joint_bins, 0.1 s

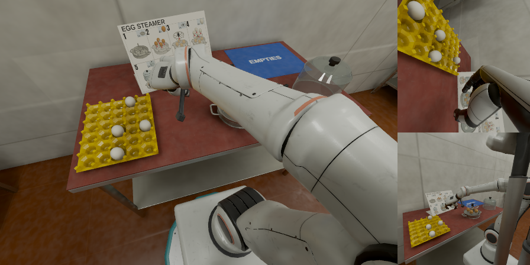R joints -12 -26 132 -2 27 -65, 532 82 141, 49 -36 -79, 60 80 1, 33, tips 21 29 177, 21 105 178, 9 62 105, -14 57 94, -30 55 84. Torso joints 308. Base. Camera 11 137 566, 58 -16 -80, -27 -96 0

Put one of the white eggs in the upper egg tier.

123 129 129 142 130 108 63 128 128 128 128 128 128 128 128 128 128 128 128 128 128 128 128 128 128 128
